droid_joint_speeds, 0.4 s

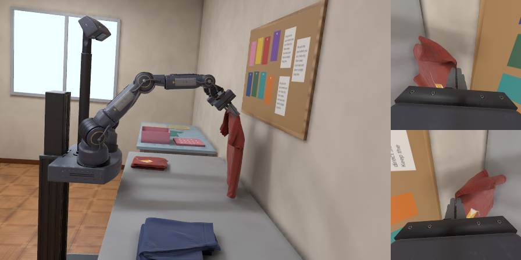R joints -34 51 -45 42 11 49 -90, 759 -123 471, 74 0 -67, -67 -6 -74, 2. L joints -35 52 -50 42 17 49 -93, 760 127 471, 74 0 -67, 67 -7 74, 2. Torso joints 584. Base. Camera 361 -1756 642, 12 98 -16, 99 -10 10

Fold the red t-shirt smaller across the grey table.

[-0.35, -0.29, -0.08, 0.92, -0.11, -0.28, 0.14, 1.00, -0.36, -0.28, -0.06, 0.90, -0.11, -0.26, 0.09, 1.00, 0.000, 0.000, 0.000, 0.000]
